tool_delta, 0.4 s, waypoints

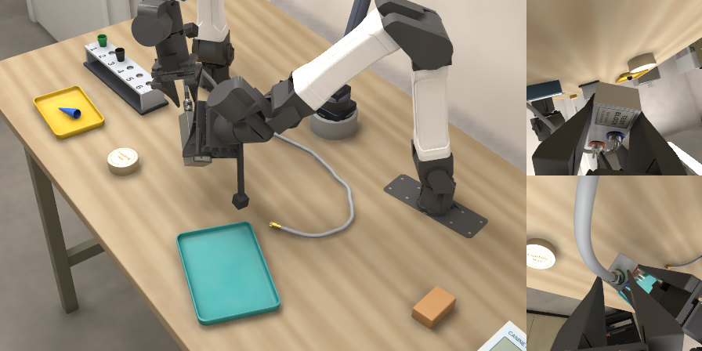R -139 863 1237, 15 94 -29, 99 -16 -1, 31. L -118 934 1161, -64 50 58, -77 -44 -47, 45. Camera 1013, 1 65 76, 100 -1 0

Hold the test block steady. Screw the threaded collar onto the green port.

R499505500551499427500 L499500500501499500490
